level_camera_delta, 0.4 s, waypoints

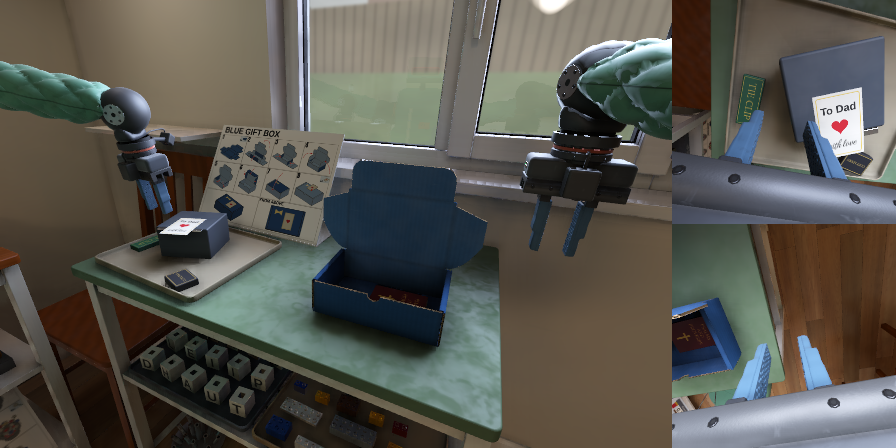R 311 189 411, 0 100 0, 92 1 -39, 32. L -403 245 698, 8 99 12, 87 -1 -50, 46. Base. Camera 1121, 1 37 93, 100 -2 0

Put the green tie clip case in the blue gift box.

R499500501500500500500 L457503519500501501500 B500500500
